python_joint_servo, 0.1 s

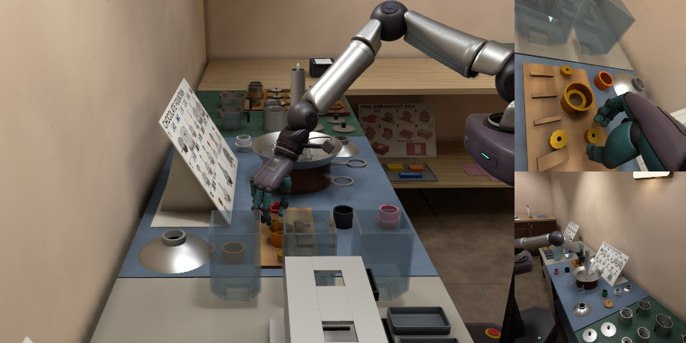R joints 41 74 55 90 -58 20 -17, 615 49 42, 0 0 -100, 71 70 0, 36, tips 15 22 125, 23 72 126, 6 72 126, -10 40 67, -21 39 60. Torso joints 689. Base. Camera 658 1208 642, 0 -92 -39, -100 1 -1
arm.servo_j([0.716, 1.283, 0.956, 1.574, -1.017, 0.349, -0.293])
arm.gripper.move(0.036)
arm.move_thumb(0.015, 0.022, 0.125)
arm.move_index(0.023, 0.072, 0.126)
arm.move_middle(0.006, 0.072, 0.126)
arm.move_ring(-0.010, 0.040, 0.067)
arm.move_little(-0.021, 0.039, 0.060)
torso.move(0.689)
base.move(0.000, 0.000, 0.000)

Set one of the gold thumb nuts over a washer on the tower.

arm.servo_j([0.707, 1.315, 0.937, 1.562, -1.049, 0.326, -0.283])
arm.gripper.move(0.027)
arm.move_thumb(0.015, 0.025, 0.125)
arm.move_index(0.023, 0.066, 0.126)
arm.move_middle(0.006, 0.067, 0.126)
arm.move_ring(-0.010, 0.040, 0.066)
arm.move_little(-0.021, 0.039, 0.059)
